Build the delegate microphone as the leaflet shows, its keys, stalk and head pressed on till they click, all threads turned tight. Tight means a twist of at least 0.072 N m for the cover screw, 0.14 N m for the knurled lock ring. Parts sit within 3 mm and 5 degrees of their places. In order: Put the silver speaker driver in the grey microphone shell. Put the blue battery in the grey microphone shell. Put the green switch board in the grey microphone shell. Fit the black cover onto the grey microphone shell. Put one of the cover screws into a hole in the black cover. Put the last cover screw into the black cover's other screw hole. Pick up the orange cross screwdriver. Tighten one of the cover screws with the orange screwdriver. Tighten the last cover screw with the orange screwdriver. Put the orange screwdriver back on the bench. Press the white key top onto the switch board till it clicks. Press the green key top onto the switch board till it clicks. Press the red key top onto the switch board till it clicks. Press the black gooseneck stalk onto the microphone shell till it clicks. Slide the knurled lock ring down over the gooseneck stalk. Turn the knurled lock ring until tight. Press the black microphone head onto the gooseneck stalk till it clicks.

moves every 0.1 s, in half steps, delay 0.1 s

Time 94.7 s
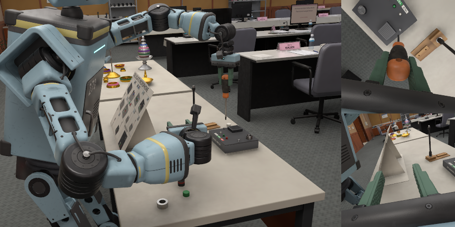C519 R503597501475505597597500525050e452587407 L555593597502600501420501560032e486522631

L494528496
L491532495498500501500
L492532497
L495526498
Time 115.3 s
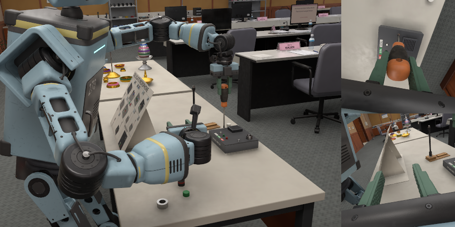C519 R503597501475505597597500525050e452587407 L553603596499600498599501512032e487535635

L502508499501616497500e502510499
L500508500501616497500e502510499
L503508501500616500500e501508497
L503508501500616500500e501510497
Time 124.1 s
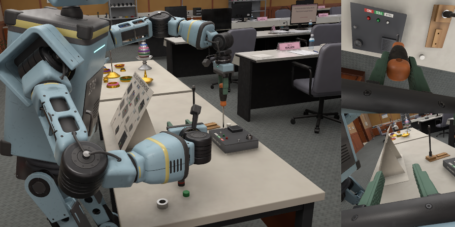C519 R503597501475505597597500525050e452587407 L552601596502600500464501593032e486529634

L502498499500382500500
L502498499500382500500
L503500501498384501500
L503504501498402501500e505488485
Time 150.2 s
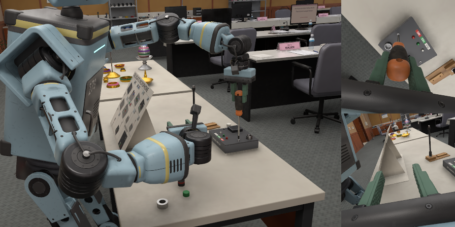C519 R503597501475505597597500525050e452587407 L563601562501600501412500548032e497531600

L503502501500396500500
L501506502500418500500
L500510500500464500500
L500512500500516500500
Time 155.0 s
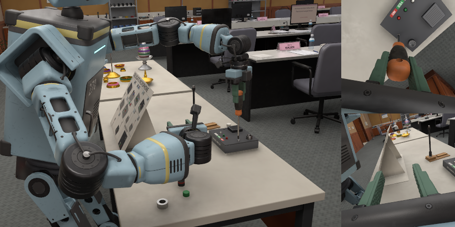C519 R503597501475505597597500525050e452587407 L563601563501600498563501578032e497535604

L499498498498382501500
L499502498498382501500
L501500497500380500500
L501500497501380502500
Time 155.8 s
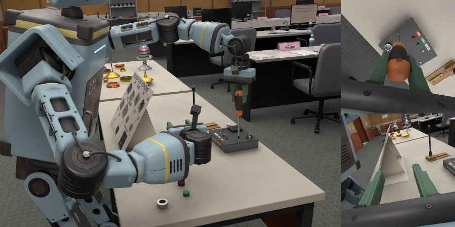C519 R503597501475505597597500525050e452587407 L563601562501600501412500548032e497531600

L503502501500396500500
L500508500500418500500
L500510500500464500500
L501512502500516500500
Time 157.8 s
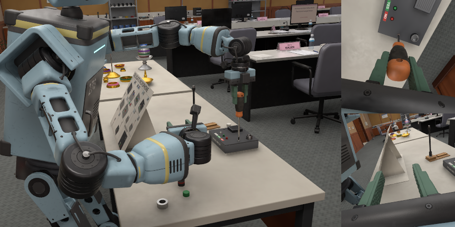C519 R503597501475505597597500525050e452587407 L563603563500600498596501528032e498537603

L503508501502616499500
L503508501502616499500e503504490
L503508501502616499500
L503508501502616499500
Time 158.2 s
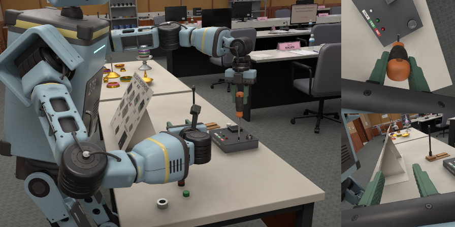C519 R503597501475505597597500525050e452587407 L564603563498600498585501447032e498539602

L503508501502616499500
L502508499501616497500
L500508500501598497500
L500508500502572499500
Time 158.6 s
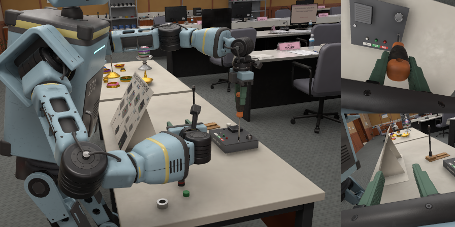C519 R503597501475505597597500525050e452587407 L564603563498600500519500402032e498540600

L503508501502542499500
L503508501502518499500
hold
hold
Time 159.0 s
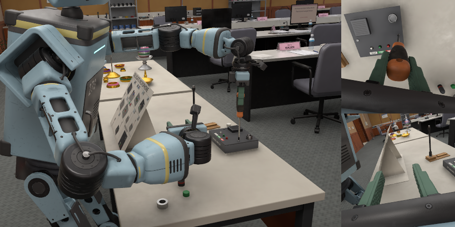C519 R503597501475505597597500525050e452587407 L564603563498600500493500400032e498540600

L501502502500492500500
L501498502500478500500
L501492502500454500500
L499490503502428499500
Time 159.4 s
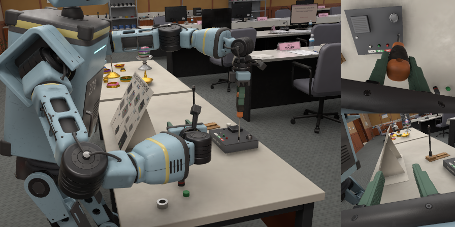C519 R503597501475505597597500525050e452587407 L564603563497600500505500400032e498540600

L499492503502404499500
L498498501500390500500
L498500501498386501500e497488508
L496500502498386501500
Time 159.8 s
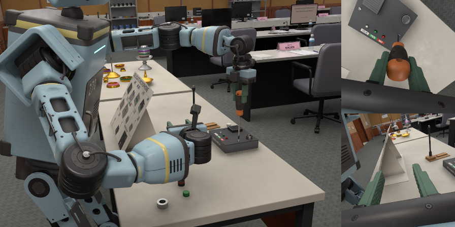C519 R503597501475505597597500525050e452587407 L564601563498600499569501428032e498539601

L497500503500386500500
L498502501500386500500
L499500498498388501500
L497498499498388501500
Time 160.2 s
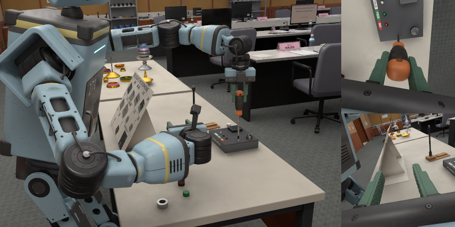C519 R503597501475505597597500525050e452587407 L563601563499600498600501504032e498537603

L497500499500386500500
L499500498500384500500e497484499
L498500496500382500500
L498500496500380500500
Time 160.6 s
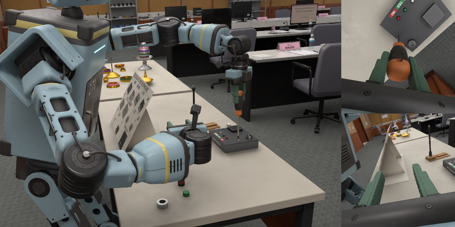C519 R503597501475505597597500525050e452587407 L563601563501600498563501578032e497534604

L499500498498382501500
L500500500498382501500
L502500499500382500500
L501500497500382500500
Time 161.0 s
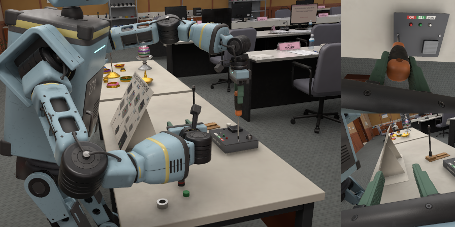C519 R503597501475505597597500525050e452587407 L563602563502600500481501598032e497532603

L501500497498380501500
L502500499498380501500e500490483
L503500501499382503500
L503498501501382502500
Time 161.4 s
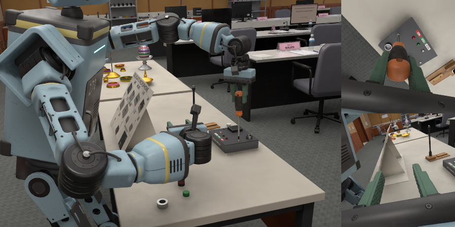C519 R503597501475505597597500525050e452587407 L563602562501600501412501548032e497531600

L501504502500396500500
L502506499500418500500
L501510502500464500500
L500512500500516500500
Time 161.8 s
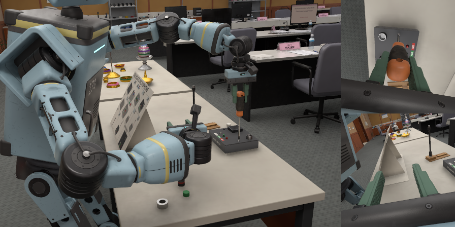C519 R503597501475505597597500525050e452587407 L564602563500600502402500482032e497530597

L500510500500562500500
L500508500500594500500
L499508503500610500500
L499508503500616500500
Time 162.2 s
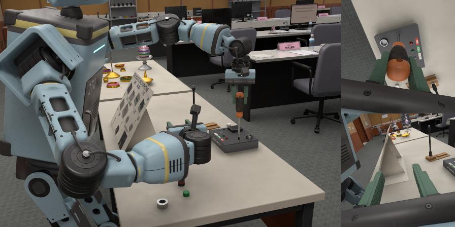C519 R503597501475505597597500525050e452587407 L563603563500600501405500531032e497532598

L499508503502616499500
L498508501502616499500
L499508503502616499500
L499508503502616499500e501506508
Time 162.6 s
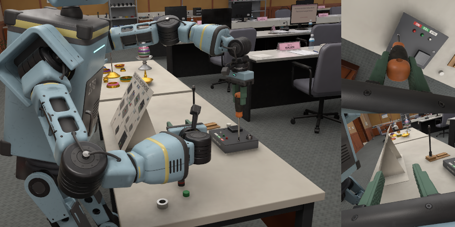C519 R503597501475505597597500525050e452587407 L563603563502600500460501592032e497533601

L502508504500618500500e500506506
L502508504502618499500
L501508502502616499500
L501508502502616499500
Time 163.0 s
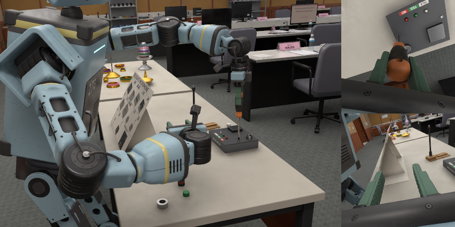C519 R503597501475505597597500525050e452587407 L563603563501600498542501591032e497534603

L502508504502616499500
L502508504502616499500
L503508503502616499500
L503508501502616499500
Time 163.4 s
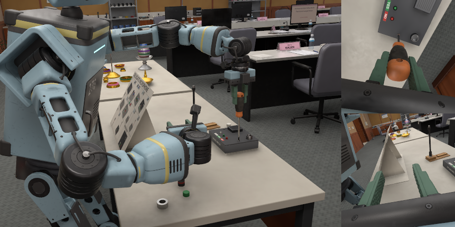C519 R503597501475505597597500525050e452587407 L563603563500600497596501529032e498537603

L503508501502616499500
L503508501502616499500
L503508501502616499500
L501508502501616497500
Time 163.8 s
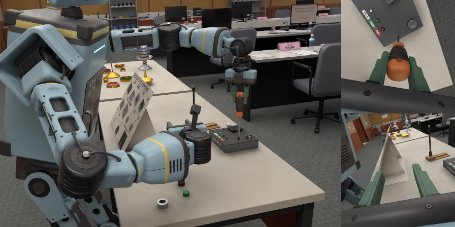C519 R503597501475505597597500525050e452587407 L564603563498600498585501447032e498539601

L501508502501616497500
L503508501502616499500
L502508499502598499500
L502508499502572499500e499498498
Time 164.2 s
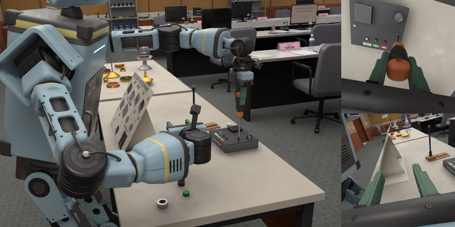C519 R503597501475505597597500525050e452587407 L564603563497600499518500402032e498541600

L501508502501542497500e503496501
hold
L503508501
L503508501502502499500
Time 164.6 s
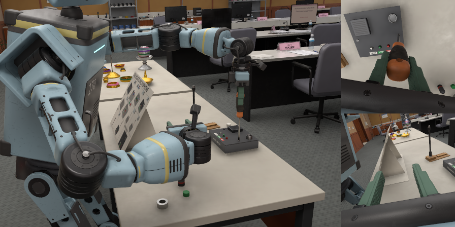C519 R503597501475505597597500525050e452587407 L564603563498600500493500400032e498540600

hold
hold
L503504501502494499500
L503498501502484499500
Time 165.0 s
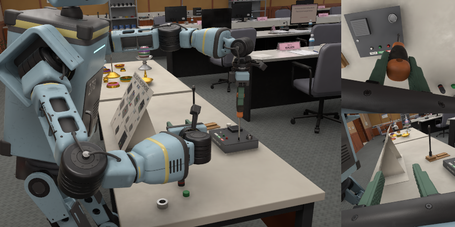C519 R503597501475505597597500525050e452587407 L564603563498600500493500400032e498540600

L501494502500462500500
L500490504499436498500
L499490503502410499500
L498496501500392500500
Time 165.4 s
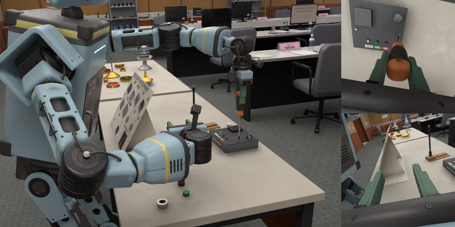C519 R503597501475505597597500525050e452587407 L564602563498600500529500404032e498539601

L497500499498386501500
L498502501498386501500
L497500503498386501500
L496500502500386500500e499486507
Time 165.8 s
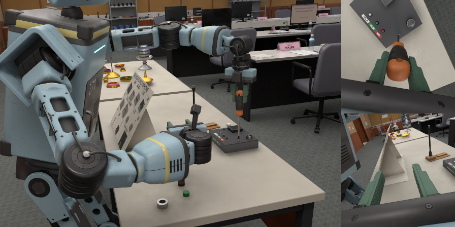C519 R503597501475505597597500525050e452587407 L563602563499600498590501457032e498538602

L497500499500388500500
L497500499498388501500
L497500499498386501500
L500500500500384500500
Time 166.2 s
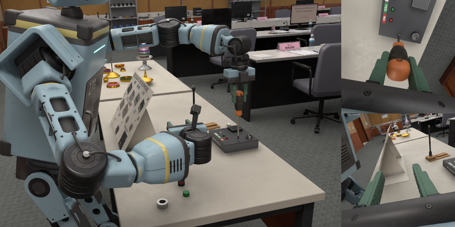C519 R503597501475505597597500525050e452587407 L563602563500600498592501538032e497536604

L499500498501382502500
L498500496498382501500e500486494
L498500496498382501500
L499500498500382500500
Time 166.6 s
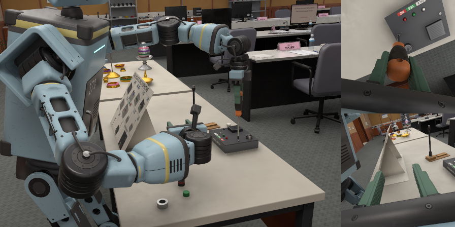C519 R503597501475505597597500525050e452587407 L563602563501600499531501595032e497534604

L502502499501382502500
L502498499498382501500
L502500499500380500500
L502500499500380500500
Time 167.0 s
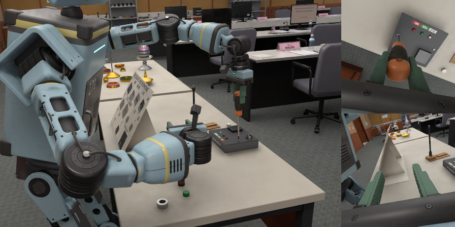C519 R503597501475505597597500525050e452587407 L563602563502600500446501584032e497532602

L502500499500382500500
L503498501498382501500e500488485
L503502501498392501500
L503504501500412500500
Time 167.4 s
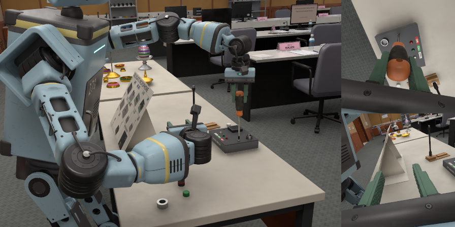C519 R503597501475505597597500525050e452587407 L563602563501600501401500513032e497530599

L500508500500448500500e503514501
L500510500500498500500
L499512503500548500500
L501510502500586500500
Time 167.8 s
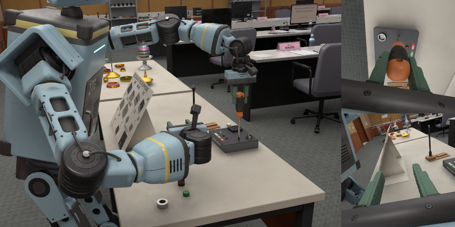C519 R503597501475505597597500525050e452587407 L563603563500600501400500490032e497532598

L501508502502608499500
L500508500502616499500
L499508503502616499500
L499508503502616499500
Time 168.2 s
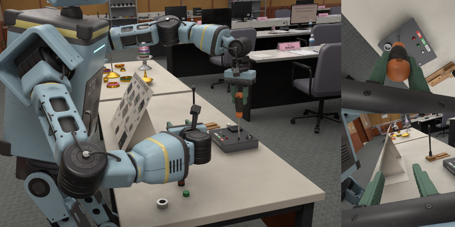C519 R503597501475505597597500525050e452587407 L563603563501600501422500563032e497533600

L499508503502616499500
L501508502502616499500
L502508504500616500500
L502508504500616500500
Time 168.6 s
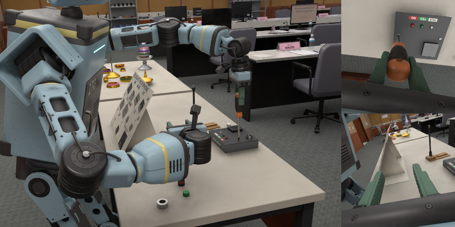C519 R503597501475505597597500525050e452587407 L563603563501600499495501600032e497535602

L501508502502616499500
L501508502502616499500
L501508502502616499500
L501508502502618499500e500504500
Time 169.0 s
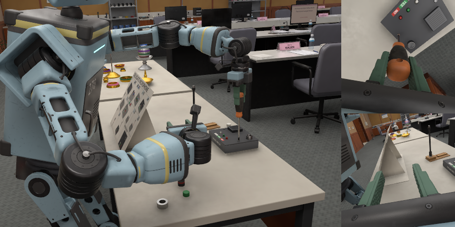C519 R503597501475505597597500525050e452587407 L563603563500600498571501570032e497537603

L501508502502616499500e501504497
L501508502502616499500e500508496
L501508502502618499500
L503508501502618499500
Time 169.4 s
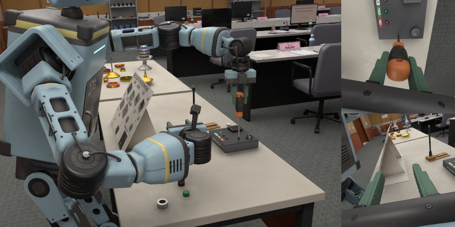C519 R503597501475505597597500525050e452587407 L563603563499600498600501493032e498538603

L503508501502616499500
L503508501502616499500
L503508501501616497500
L501508502501616497500
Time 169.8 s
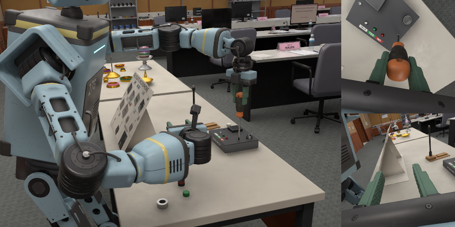C519 R503597501475505597597500525050e452587407 L564603563497600499561500421032e498540601

L503508501502604499500
L502508499502580499500
L502506499502552499500
hold
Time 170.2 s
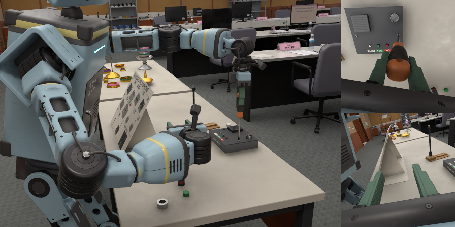C519 R503597501475505597597500525050e452587407 L564603563497600500499500400032e498541600

hold
L501506502501502497500
hold
hold
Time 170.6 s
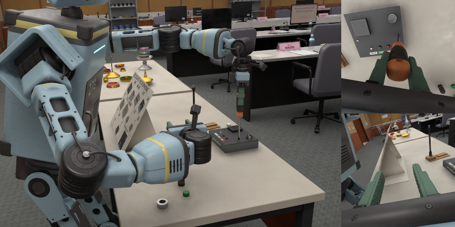C519 R503597501475505597597500525050e452587407 L564603563498600500493500400032e498541600

hold
L503502501502492499500
L501496502502478499500
L501492502502454499500
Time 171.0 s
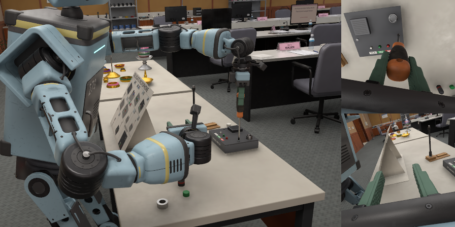C519 R503597501475505597597500525050e452587407 L564603563497600500497500400032e498541600

L501490502502428499500
L498494501500404500500e500488504
L496498502498390501500
L497500503498386501500
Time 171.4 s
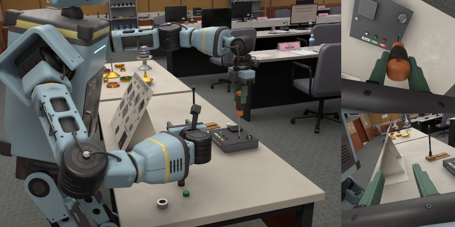C519 R503597501475505597597500525050e452587407 L564602563498600500553501415032e498540601

L498500501500386500500
L497500499500386500500
L497500499498388501500
L498500501498388501500
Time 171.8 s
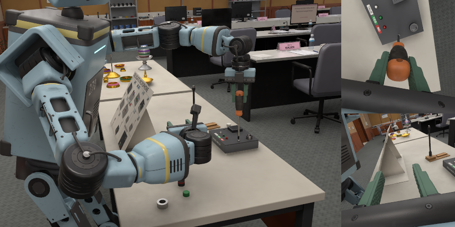C519 R503597501475505597597500525050e452587407 L563602563499600498599501483032e498538603

L498500501500388500500e497486503
L497500499500386500500
L498498496498386501500
L497502499498386501500
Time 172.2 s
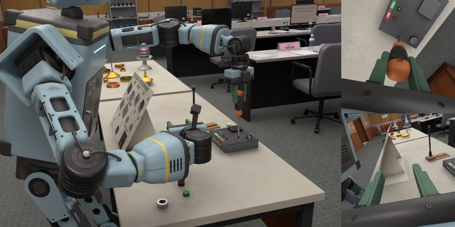C519 R503597501475505597597500525050e452587407 L563602563501600498579501561032e497536604

L499500498500384500500
L501498497501382502500
L501500497499382503500
L501500497500382500500e500486489
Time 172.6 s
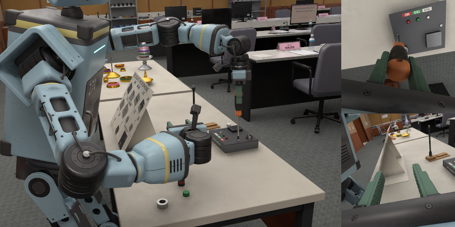C519 R503597501475505597597500525050e452587407 L563602563501600499505501600032e497535604

L501500497500382500500
L502498499500380500500
L503500501498380501500
L502500499498382501500
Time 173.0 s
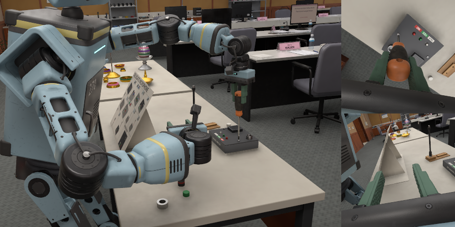C519 R503597501475505597597500525050e452587407 L563602563501600501426500567032e497532601

L502500499500382500500
L503502501500394500500
L501506502500414500500
L501510502
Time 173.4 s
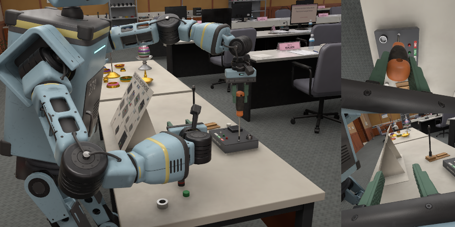C519 R503597501475505597597500525050e452587407 L564602563500600502400501493032e497532599

L500510500500506500500
L500510500500550500500
L500510500502580499500
L500508500502596499500
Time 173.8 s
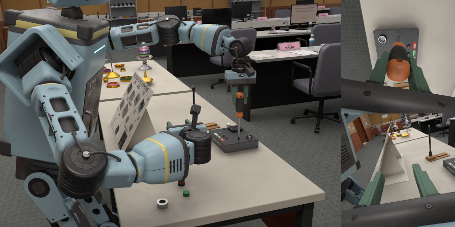C519 R503597501475505597597500525050e452587407 L563603563500600501400500505032e497533599

L499508503500602500500e499502509
L499508503500602500500
L499508503500602500500
L499508503502602499500
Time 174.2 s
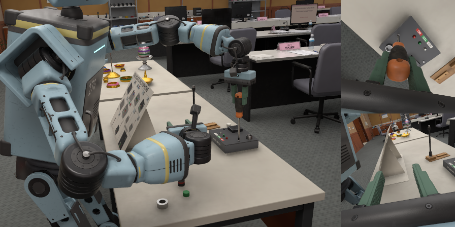C519 R503597501475505597597500525050e452587407 L563603563501600500429500571032e497533600

L499508503502602499500
L501508502502602499500
L501508502500602500500
L501508502500602500500
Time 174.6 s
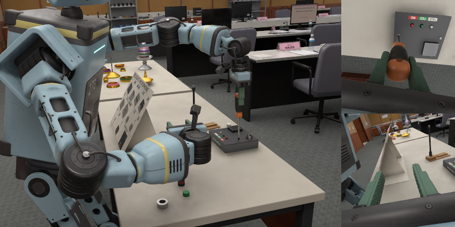C519 R503597501475505597597500525050e452587407 L563603563501600499495501600032e497535602

L499508503502602499500
L499508503502602499500
L502508504500602500500
L502508504500602500500
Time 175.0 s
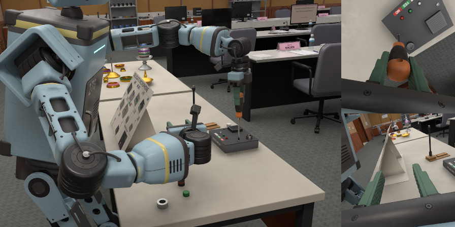C519 R503597501475505597597500525050e452587407 L563603563501600498564501577032e497537603

L501506502502602499500
L501506502502602499500
L501506502502602499500
L501506502502602499500e501502493
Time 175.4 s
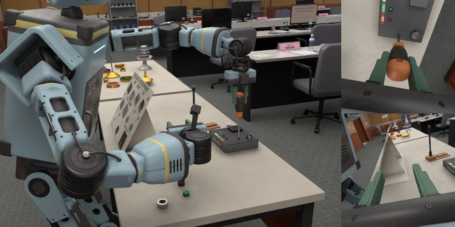C519 R503597501475505597597500525050e452587407 L564603563499600497599501514032e498539603

L501506502502602499500
L503506501502602499500
L503506501502602499500
L501506502502588499500
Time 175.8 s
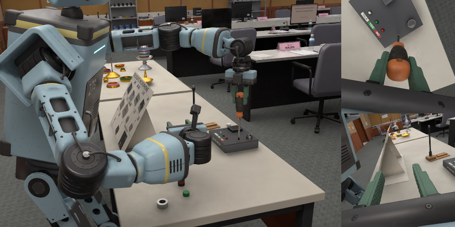C519 R503597501475505597597500525050e452587407 L564603563498600498583501444032e498539602

L501506502501566497500
L501506502502540499500
L501506502502520499500
hold
